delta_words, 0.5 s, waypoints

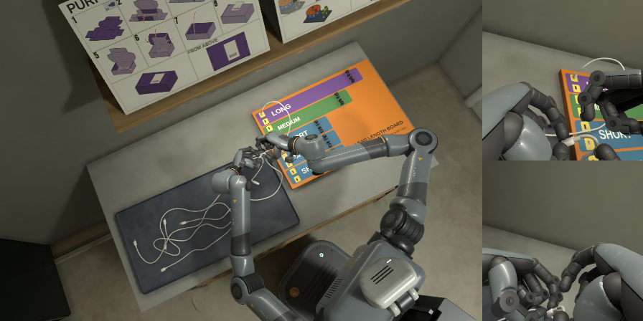R 10 1357 435, -50 82 -27, -54 -5 84, 11, tips 17 27 108, 26 65 109, 6 44 75, -13 40 67. L -4 1391 426, 83 53 17, 42 -38 -83, 0, tips 17 -36 106, 25 -55 110, 6 -45 64, -14 -43 57. Base. Camera 1508, -5 96 29, 100 5 0

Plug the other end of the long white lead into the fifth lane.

R left 7 down 14 near 2 tipaway 3 ccw 4 tipleft 1t500500500i500500500m500500500r500500499 L right 1 tipaway 0t502493499i499513490m500500500r500500500 B500500500
